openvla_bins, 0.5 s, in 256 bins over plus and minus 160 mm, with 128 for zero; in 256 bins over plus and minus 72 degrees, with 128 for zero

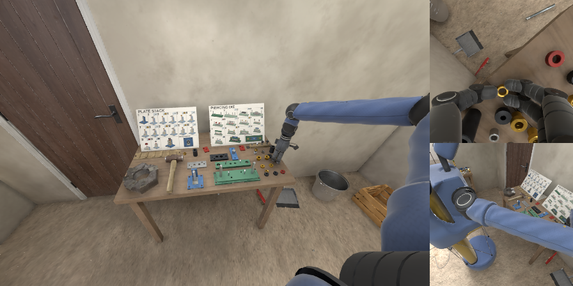R 426 114 979, -1 79 61, -62 48 -63, 10, tips 0 -18 158, 15 15 160, -15 14 160. Base. Head -14 38. Camera 1501, 0 -78 -62

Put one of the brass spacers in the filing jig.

128 85 94 128 128 128 0 128 128 128 128 128 128 128 128 128 128 128 128 128 128
